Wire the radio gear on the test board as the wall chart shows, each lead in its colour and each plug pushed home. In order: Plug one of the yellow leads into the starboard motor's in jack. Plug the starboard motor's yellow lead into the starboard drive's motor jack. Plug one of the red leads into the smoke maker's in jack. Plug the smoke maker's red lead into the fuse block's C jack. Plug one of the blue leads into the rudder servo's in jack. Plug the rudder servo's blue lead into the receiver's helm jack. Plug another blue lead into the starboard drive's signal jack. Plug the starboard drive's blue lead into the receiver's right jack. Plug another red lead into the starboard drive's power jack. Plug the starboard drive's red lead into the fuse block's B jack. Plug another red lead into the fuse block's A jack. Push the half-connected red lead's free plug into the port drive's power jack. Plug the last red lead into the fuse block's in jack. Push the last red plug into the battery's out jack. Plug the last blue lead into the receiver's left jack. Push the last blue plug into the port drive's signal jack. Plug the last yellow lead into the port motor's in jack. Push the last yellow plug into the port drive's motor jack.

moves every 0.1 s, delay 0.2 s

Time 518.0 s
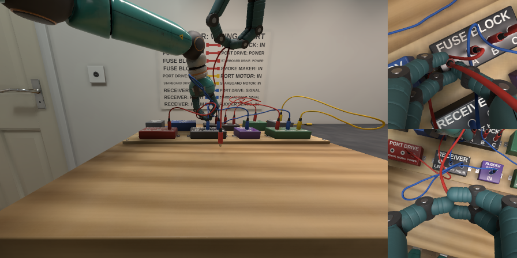C512 R521471334486590541596503526000t500493629i512503630m488503631e598427285 L513516379524591533587494450000t500507645i512488647m488500645e445460309 E500513

L500507500t500485492
L500509500500500501500t500483491i500517493m500510495
Lt500481489i500519492m500512494
L500508500t500479487i500521490m500514492
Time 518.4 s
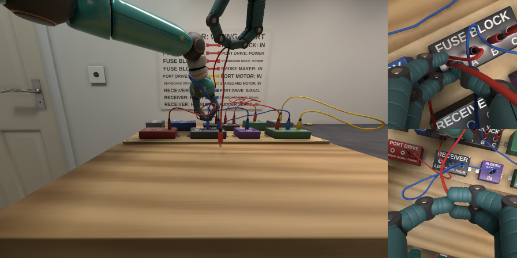C512 R521471334486590541596503526000t500493629i512503630m488503631e598427286 L514517379525591533587495450000t500506644i512488647m488500645e445460309 E500513

Lt500478487i500522490m500514492
Lt500478487
hold
L500507500
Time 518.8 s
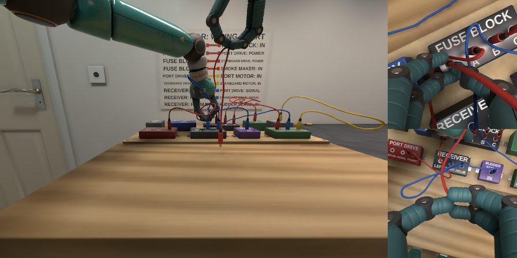C512 R521472334486590541596503526000t500493629i512503630m488503631e598427286 L514517379524591533587495451000t500506644i512488647m488502644e445461309 E500513

L500509500
hold
hold
hold
hold
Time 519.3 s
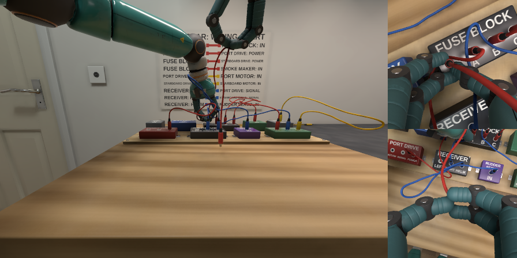C512 R521471334486590541596503526000t500493629i512503630m488503631e598427286 L514518379524591534587495451000t500505644i512488647m488502644e445461309 E500513

L499506500
L499503500
L500501500
L500499500
hold
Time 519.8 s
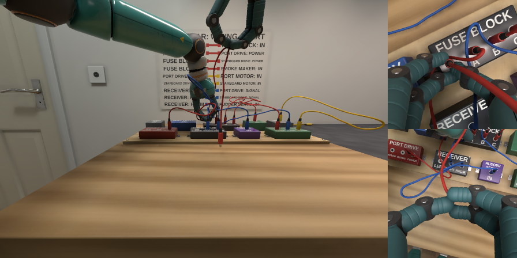C512 R521472335486590541596503526000t500493629i512503630m488503631e598427286 L514517379524591533587495450000t500506644i512488647m488502644e445461309 E500513

L500499500
hold
hold
hold
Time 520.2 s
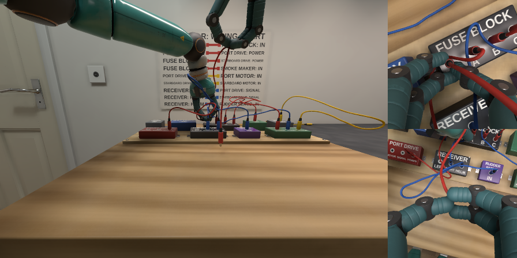C512 R521471334486590541596503526000t500493629i512503630m488503631e598427285 L514517379524591533587495450000t500506644i512487647m488502644e445460309 E500513

hold
hold
L500498500
hold
hold
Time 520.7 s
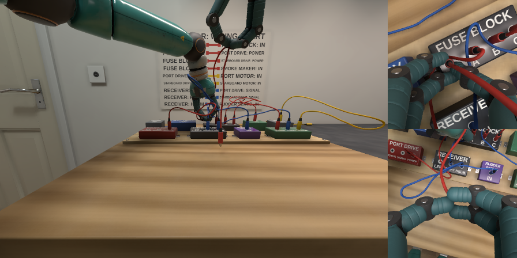C512 R521471334486590541596503526000t500493629i512503630m488503631e598427285 L514517379524591533587495450000t500506644i512487647m488502644e445460309 E500513

hold
hold
L500499499
L501501499
L501503498
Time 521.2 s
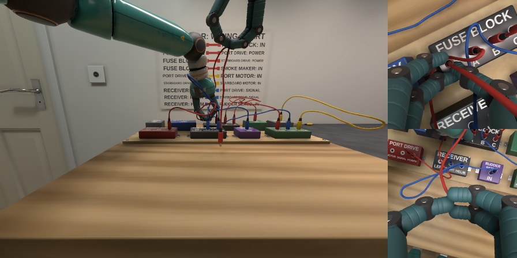C512 R521471334486590541596503526000t500493629i512503630m488503631e598427285 L514517379524591533587495450000t500506644i512487647m488502644e445460309 E500513

L502505498
L502506498
L502506498
hold
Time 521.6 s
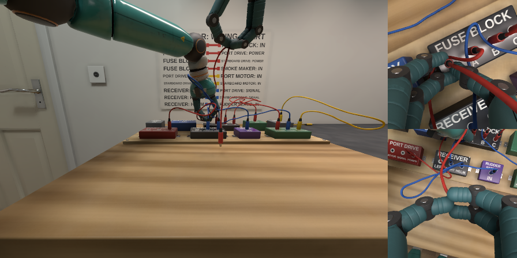C512 R521471334486590541596503526000t500493629i512503630m488503631e598427285 L514517379524591533587495451000t500505644i512487647m488502644e445461309 E500513

L501506498
L500506499
hold
L499506500
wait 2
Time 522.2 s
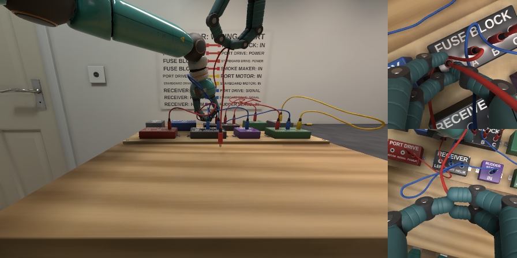C512 R521472334486590541596503526000t500493629i512503630m488503631e598427286 L514517379524591534587495451000t500505644i512487647m488502644e445461309 E500513

hold
L500506499
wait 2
L500507499
L500508499
hold
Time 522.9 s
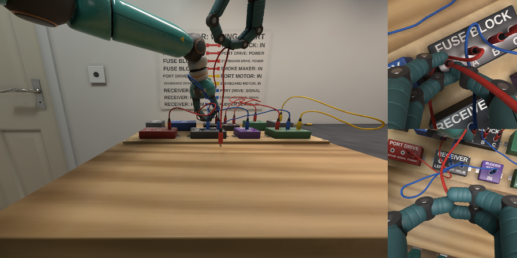C512 R521471334486590541596503526000t500493629i512503630m488503631e598427286 L514517379524591534587495451000t500505644i512487647m488502644e445461309 E500513

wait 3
L500505499
L500503499
L500500499
L500498499
hold
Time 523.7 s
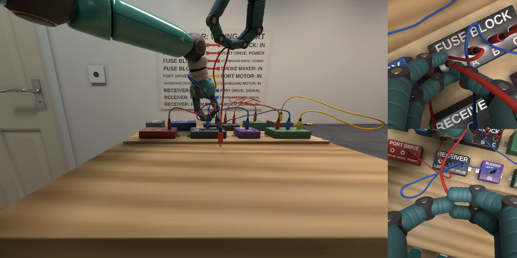C512 R521471334486590541596503526000t500493629i512503630m488503631e598427286 L514517379524591534587495451000t500505644i512487647m488502644e445461309 E500513

hold
hold
hold
Lt500482489i500521490m500511493
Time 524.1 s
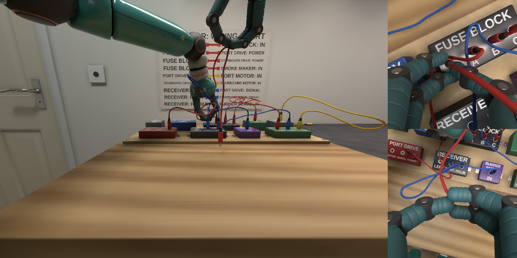C512 R521471334486590541596503526000t500493629i512503630m488503631e598427285 L514517379524591533587495450000t500505644i512487647m488502644e445460309 E500513

Lt500494496i500510495m500498499
Lt500509501i500498499m500485502
Lt500514502i500494499m500484502
Lt500516502i500494499m500483502
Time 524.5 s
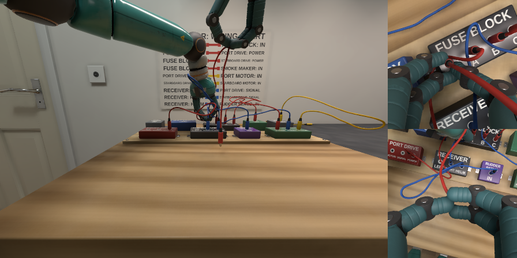C512 R521471334486590541596503526000t500493629i512503630m488503631e598427285 L514517379524591533587495450000t500506644i512487647m488500644e445460309 E500513

Lt500510501i500495499
Li500498500m500494501
hold
hold
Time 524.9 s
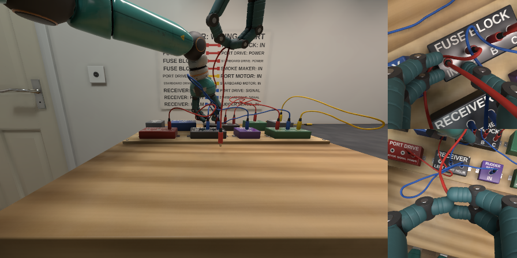C512 R521471334486590541596503526000t500493629i512503630m488503631e598427285 L514517379524591533587495450021t500520645i512481646m488484646e445460309 E500513

Li500501500
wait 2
L499499498t500500501
L497496495
L495493492t500499500
L493490489
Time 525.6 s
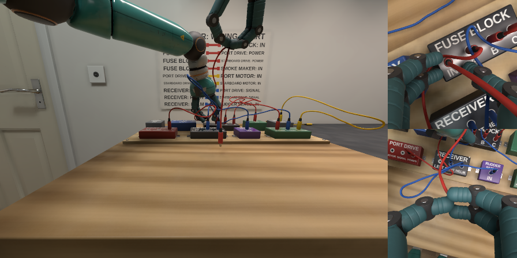C512 R521471334486590541596503526000t500493629i512503630m488503631e598427285 L514517378524591533587495450023t500521645i512481646m488481647e445460309 E500513

L492487485
L490484481
L492487484
L496494492
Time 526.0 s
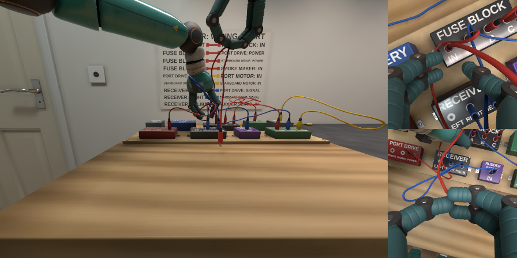C512 R521471334486590541596503526000t500493629i512503630m488503631e598427285 L511513374524591533587495451022t500520646i512481646m488481647e438457309 E500513

hold
hold
hold
hold
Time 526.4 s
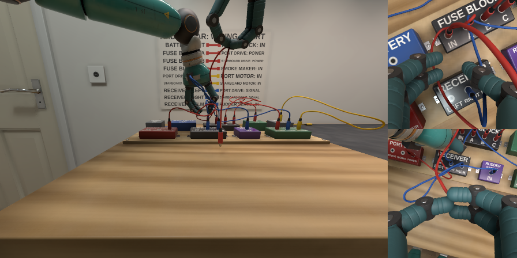C512 R521471335486590541596503526000t500493629i512503630m488503631e598427285 L509509369524591533587495451022t500520645i512481646m488481647e433454308 E500513

L493484499500501498500t500502500i500498500m500498500
R500501500 L486469497501501497500t500503500
R499502500 L484467491501501497500
R499504500 L486476483500501497500t500501500
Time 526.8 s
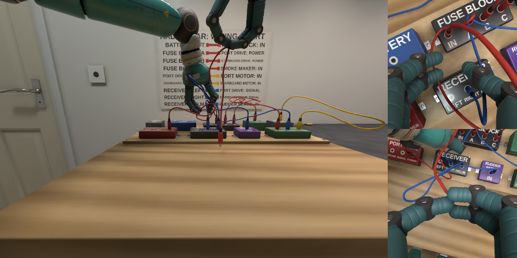C512 R521472335486590541596503526000t500493629i512503630m488503631e598427285 L508506369525591532586494450023t500520645i512481646m488481647e432453308 E500513

R499506500 L488486475500501497500e472488490
R498507500 L489495468501501497500
R497507499 L489500462501501497500
R496506499e497498501 L490502460500501497500
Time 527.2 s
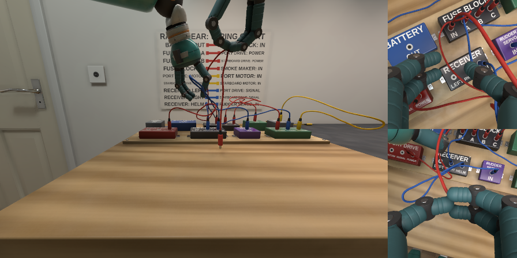C512 R521473335486590541596503526000t500493629i512503630m488503631e598428286 L502495362530589533585491449026t500523645i512479646m488479647e421447304 E500513

R494505499 L490503460500501497500
R492504500 L490502460500502496500
R490504499 L490503460500502496500
R489502499 L491502460500501497500
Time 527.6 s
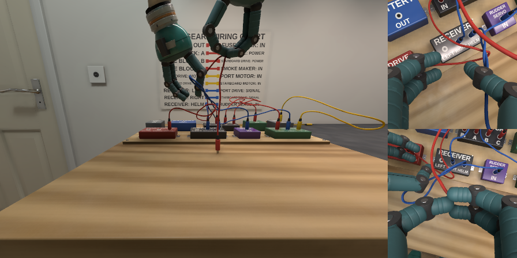C512 R516474329485590540596503527000t500493629i512503630m488503631e595426282 L494494339534587535585488449026t500523645i512479646m488479647e405444291 E500513

R488501499 L491503460500501497500e479497485
R489501499 L492504462500501497500e480496485
R491501499 L496509469500501497500
R493501500 L502517478500502497500
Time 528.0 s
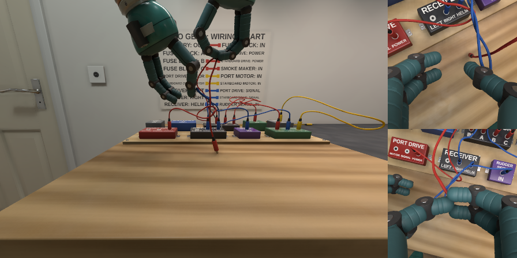C512 R511476328486590540596503527000t500493629i512503630m488503631e591426284 L490495321540585535583483447026t500523645i512479646m488479647e395444285 E500513

L510525489500502497500
L515529498500501497500
L511519500
L503506500
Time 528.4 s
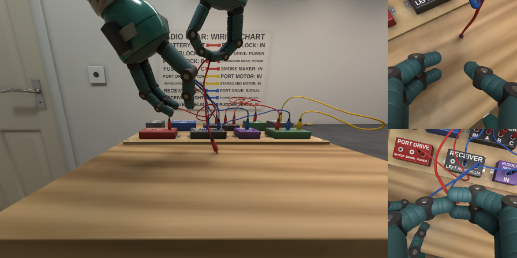C512 R508476328486590540596503527000t500493629i512503630m488503631e588426285 L491502311544583535581480445026t500523645i512479646m488479647e392447284 E500513

hold
hold
hold
hold
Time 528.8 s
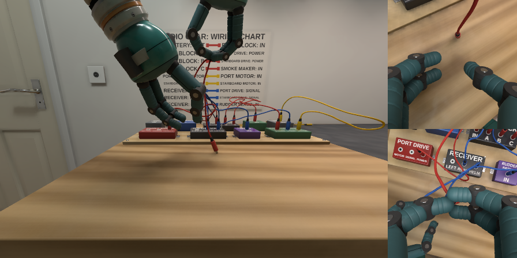C512 R508476328486590540596503527000t500493629i512503630m488503631e588426285 L494507311545582535581479445026t500523645i512479646m488479647e394450286 E500513

L500500501
R500501500
L500501501
hold
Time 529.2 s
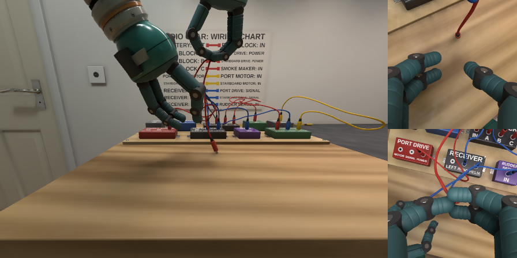C512 R508476328486590540596503527000t500493629i512503630m488503631e588426285 L494507311545582535581479445026t500523645i512479646m488479647e394450286 E500513

hold
hold
L507510499499506496500
L513519499499511492500
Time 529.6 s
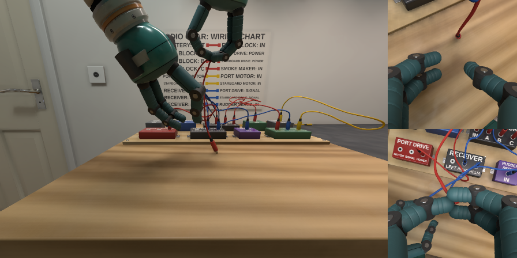C512 R508477328486590540596503527000t500493629i512503630m488503631e588426285 L494507311545582535581479445026t500523645i512479646m488479647e394450286 E500513

L513521502499511491500e497518501
L512517505499509492500
L512511508499506495500
L510508510
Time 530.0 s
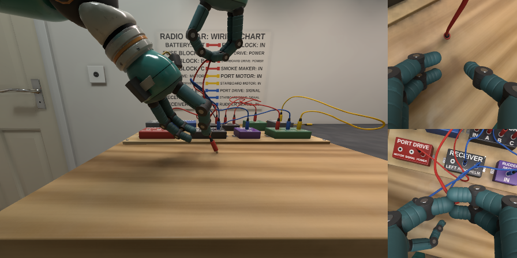C512 R511478334486590540596503526000t500493629i512503630m488503631e591427290 L502516318558577526569470434026t500523645i512479646m488479647e395458294 E500513

L509506512
L508505512
R500500500 L505503508
hold
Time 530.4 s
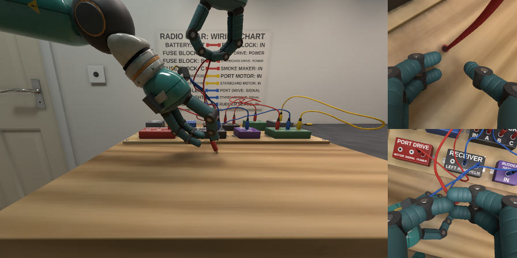C512 R511478334486590541596503526000t500493629i512503630m488503631e591427290 L506519321561575523565468432026t500523645i512479646m488479647e398461296 E500513

hold
hold
hold
L502503502503500501500
L505506505505500502500
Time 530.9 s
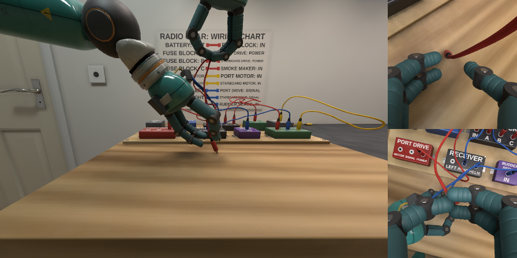C512 R511478334486590541596503526000t500493629i512503630m488503631e591427290 L507520323561575523566468432026t500523645i512479646m488479647e399462297 E500513

L506508504
L505507503502499500500
L503507502
L503506501
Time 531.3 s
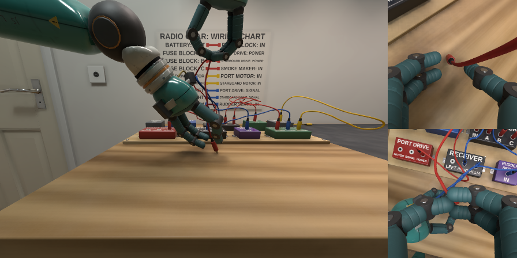C512 R511478334486590541596503526000t500493629i512503630m488503631e591427290 L509522325560575527566472430026t500523645i512479646m488479647e401464299 E500513

L502504501
hold
hold
Lt500496500i500504500m500504500
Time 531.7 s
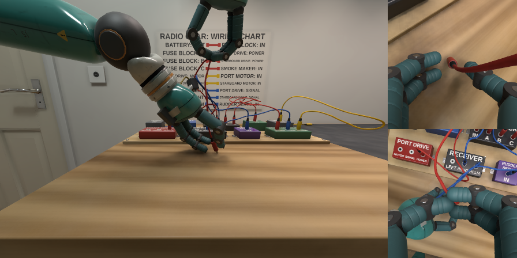C512 R511478334486590541596503526000t500493629i512503630m488503631e591427290 L510524326560575528567473431026t500523645i512479646m488479647e403466300 E500513

Lt500495500m500505500
Lt500495500i500504500m500505500
Lt500495500i500504500m500505500
Lt500495500i500504500m500505500
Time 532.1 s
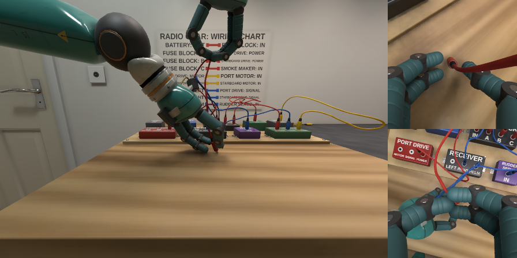C512 R511478334486590541596503526000t500493629i512503630m488503631e591427290 L510525326560575528567473431021t500520645i512481646m488482647e403466300 E500513

Lt500495500i500504500m500505500
Lt500495500i500505500m500505500
Lt500495500i500504500m500505500
Lt500495500i500505500m500505500
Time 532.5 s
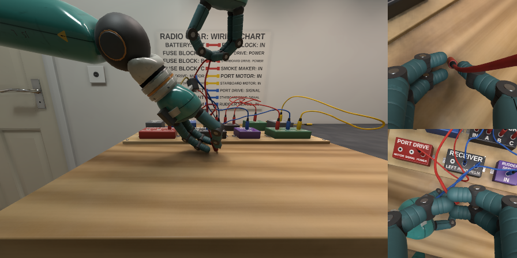C512 R511478334486590541596503526000t500493629i512503630m488503631e591427290 L510525326560575528567473431010t500514645i512486646m488487647e403466300 E500513

Lt500500499i500499500m500506500
Lt500497499i500503499m500502499
Lt500493497i500506498m500503498
Lt500489495i500509496m500505496
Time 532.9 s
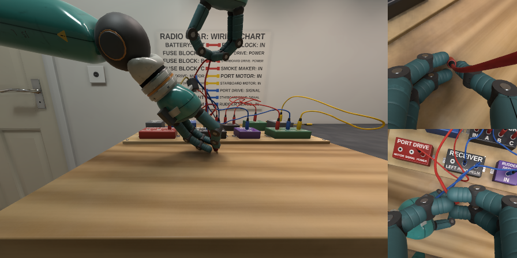C512 R511478334486590541596503526000t500493629i512503630m488503631e591427290 L510524326560575528567473431003t500511646i512487647m488494647e403466300 E500513

Li500509496
Li500511496m500504498
Lt500493497
hold
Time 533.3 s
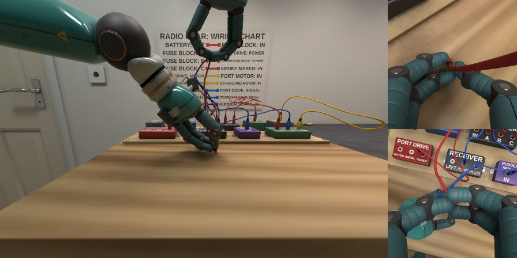C512 R511478334486590541596503526000t500493629i512503630m488503631e591427290 L510525326560575528567473431000t500507644i512487647m488497644e403466300 E500513

hold
R511497500500499499500 L493487500500500501500
R521493500500497499500 L486473500
R522490501500496499500 L482468501499499503500e488472489
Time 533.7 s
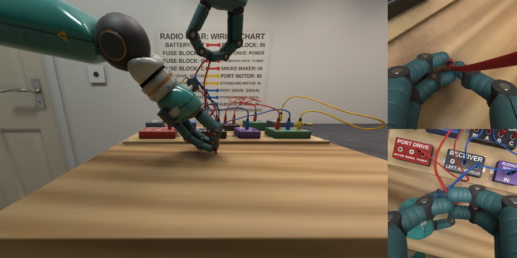C512 R512477334486590540596503526000t500493629i512503630m488503631e591427290 L510524326560575528567473431000t500508644i512488647m488498644e403466300 E500513

R519489504500496498500 L481471503499497505500e492472490
R517489509501496498500 L484471509499496506500
R516489513501497498500 L487471514499496506500
R516489517500497498500 L492470518498497506500
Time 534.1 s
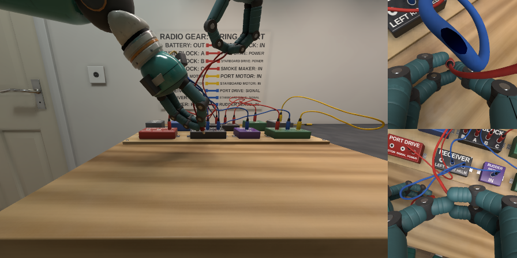C512 R516473330486591540595501532000t500493629i512503630m488503631e594427282 L499511322556578529570475433000t500508644i512488647m488498644e394455290 E500513

R514490519500496498500 L494470520498497506500
R511494521501496498500e500500500 L495471522499496506500
R507498522501497498500 L495474523499496506500i500512495
R501503525501497498500 L493480527499497505500
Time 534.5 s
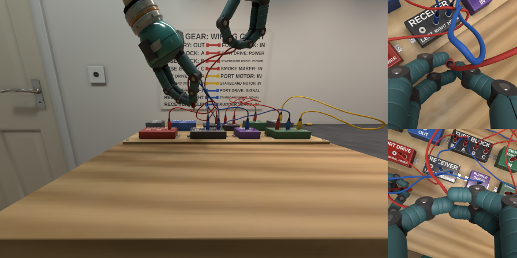C512 R525467337486591540592498538000t500493629i512503630m488503631e598427281 L495496329546583530576481438000t500508644i512488647m488498644e397446287 E500513

R497508528500496499500 L492487530499497505500
R493509532500496499500 L491494533499496506500
R491508534501497498500 L491498536499496506500
R490506535502497498500 L490499537500496506500e519497508
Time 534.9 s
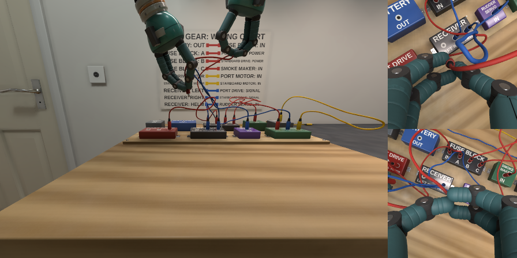C512 R525469347485591539590496543000t500493629i512503630m488503631e594429284 L492489340539587531580485442000t500508644i512488647m488498644e402442289 E500513

R489504534501496499500e475506514 L490500536500496506500
R490507531501496498500e475505512 L491505531499496506500
R491512527501496498500e478507511 L493512527499496505500t500491496i500510496
R492522521501497499500 L493522521500496505500
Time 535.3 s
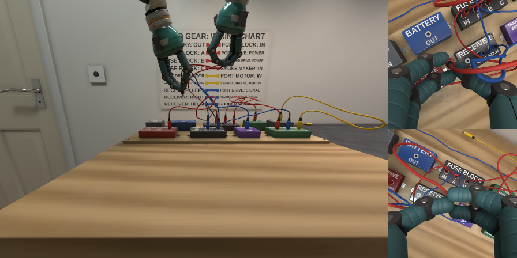C512 R524473368486591539588494547000t500493629i512503630m488503631e586434296 L490490361529591531584492446000t500508644i512488647m488498644e413443300 E500513

R493527516502497499500 L494528517500497505500
R494533513501496498500 L495534513500498504500
R494532511501496498500 L495532511
R496520506 L497520506500499501500
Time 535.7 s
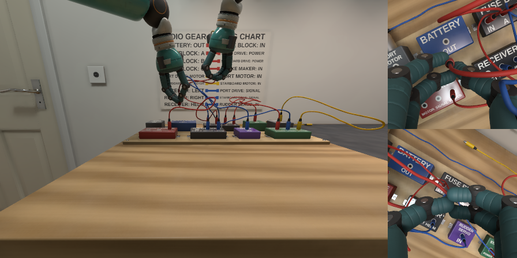C512 R517482373486591539584490553000t500493629i512503630m488503631e576438296 L483499366519593530587498452000t500507644i512488647m488498644e417445297 E500513

L499506502
hold
R501500499
hold
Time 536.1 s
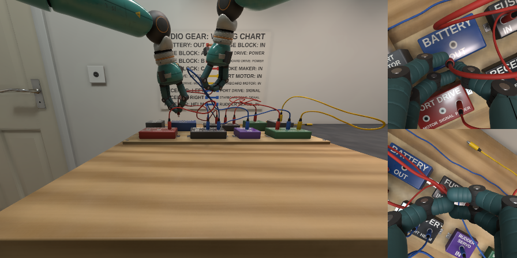C512 R516489375486591540583489555000t500493629i512503630m488503631e574442298 L482506368517594531588499453000t500507644i512488647m488498644e419450298 E500513

hold
hold
hold
hold
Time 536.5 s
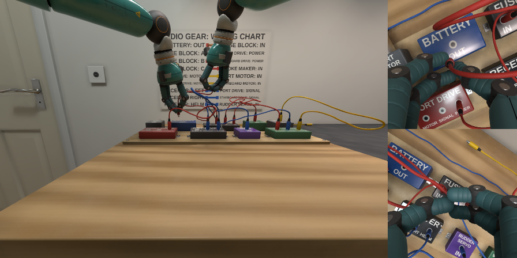C512 R516489375486591540583489555000t500493629i512503630m488503631e575442298 L482506368517594531588499453000t500507644i512488647m488498644e419450298 E500513

hold
hold
hold
hold
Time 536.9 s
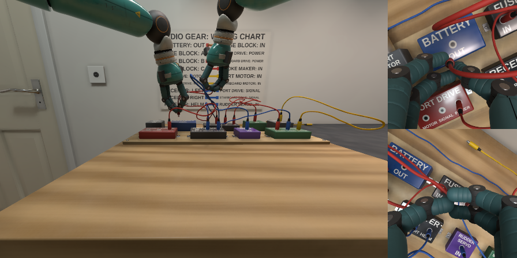C512 R516489375486591540583489555000t500493629i512503630m488503631e575442298 L482506368517594531588499452000t500507644i512488647m488498644e419450298 E500513

hold
hold
hold
hold
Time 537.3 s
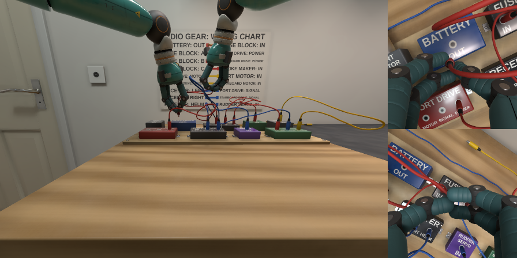C512 R516489375486591540583489555000t500493629i512503630m488503631e575442298 L482506368517594531588499453000t500507644i512488647m488498644e419450298 E500513

hold
hold
L504503506
L509505511499500500500
L510506511
